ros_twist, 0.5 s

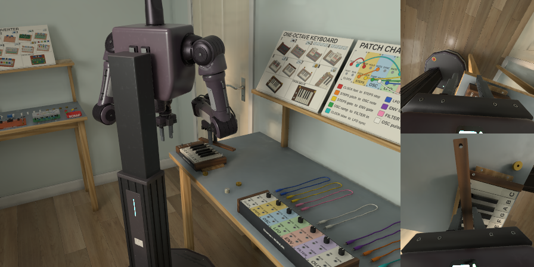R 351 -63 94, -1 0 -100, -98 20 1, 23. L 315 202 78, 0 0 -100, 96 -26 -1, 43. Base. Camera -1081 -955 804, 77 52 -37, 55 -84 -4

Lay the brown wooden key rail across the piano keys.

right_twist: {linear: {x: 0.049, y: 0.066, z: -0.022}, angular: {x: -0.01, y: 0.01, z: -0.59}}
right_gripper: {position: 0.000}
left_twist: {linear: {x: -0.002, y: 0.002, z: 0.000}, angular: {x: 0.00, y: 0.00, z: 0.00}}
left_gripper: {position: 0.043}
cmd_vel: {linear: {x: 0.000, y: 0.000}, angular: {z: 0.000}}
